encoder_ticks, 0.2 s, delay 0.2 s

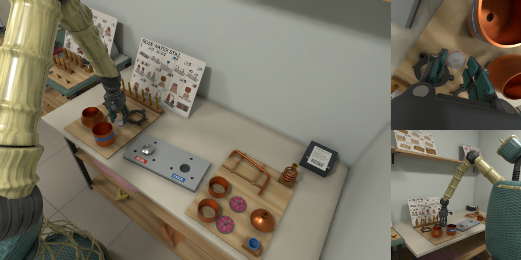R joints 136 -13 16 110 -5 -25 4, 659 -5 66, 0 0 -100, -34 94 0, 45. Torso joints 589. Base. Camera 30 -694 913, 63 28 -72, 46 -89 5
3599,1904,2226,3302,1997,1765,2092,45,589,0,0,2048

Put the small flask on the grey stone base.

3599,1905,2226,3302,1997,1765,2092,8,589,0,0,2048
